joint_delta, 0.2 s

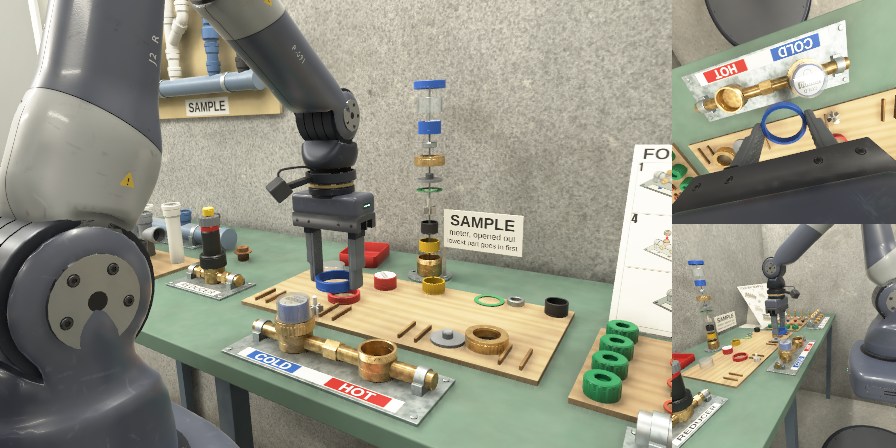R joints -2 26 102 0 52 3, 438 15 111, 0 -1 -100, 1 100 -1, 59. Torso joints 466. Base. Camera -89 -372 340, 79 57 -23, 58 -81 -4

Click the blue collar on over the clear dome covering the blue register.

R441461546505496556492
